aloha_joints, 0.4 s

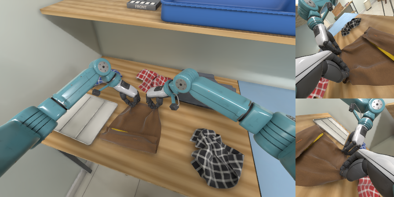R joints 70 14 -72 76 68 -56 -14, 538 39 833, 0 0 -100, 37 93 0, 0, tips 15 44 123, 20 56 125, 5 54 124. L joints 55 26 -40 72 77 -81 -61, 546 155 820, 0 0 -100, -7 100 0, 0, tips 14 -46 122, 21 -56 124, 4 -56 123. Torso joints 271. Base. Head 9 49. Camera 160 12 1323, 65 10 -75, 15 -99 0
[0.964, 0.458, -0.696, 1.263, 1.344, -1.408, -1.073, 0.00, 0.014, -0.046, 0.122, 0.021, -0.056, 0.124, 0.004, -0.056, 0.123, 1.222, 0.238, -1.263, 1.325, 1.193, -0.978, -0.236, 0.00, 0.015, 0.044, 0.123, 0.020, 0.056, 0.125, 0.005, 0.054, 0.124, 0.271, 0.000, 0.000, 0.000, 0.151, 0.851]

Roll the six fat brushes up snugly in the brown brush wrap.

[0.965, 0.483, -0.685, 1.330, 1.354, -1.436, -1.025, 0.00, 0.017, -0.057, 0.117, 0.020, -0.045, 0.120, 0.004, -0.053, 0.122, 1.234, 0.245, -1.258, 1.361, 1.187, -0.999, -0.204, 0.00, 0.017, 0.057, 0.117, 0.020, 0.045, 0.120, 0.005, 0.050, 0.122, 0.271, 0.000, 0.000, 0.000, 0.152, 0.851]
